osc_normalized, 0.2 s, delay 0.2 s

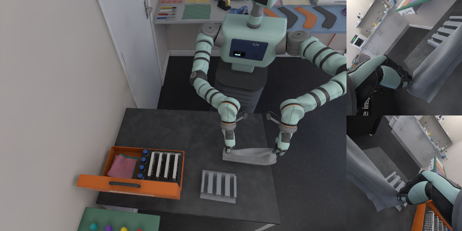R 664 8 167, -1 0 -100, 96 27 -1, 0, tips 11 34 104, 17 36 103, 4 44 106. L 621 210 170, 0 0 -100, -99 -14 0, 0, tips 12 -33 105, 18 -42 106, 5 -39 104. Base. Camera 1118 -35 1010, -54 -25 -80, -32 94 -8

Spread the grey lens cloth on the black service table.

[-0.001, 0.000, 0.004, 0.000, 0.000, 0.000, 1.00, 0.000, 0.000, 0.000, 0.000, 0.000, 0.000, 0.000, 0.000, 0.000, 0.000, 0.000, 0.000, 0.000, 0.000, 0.000, 1.00, 0.000, 0.000, 0.000, 0.000, 0.000, 0.000, 0.000, 0.000, 0.000, 0.000, 0.000, 0.000]
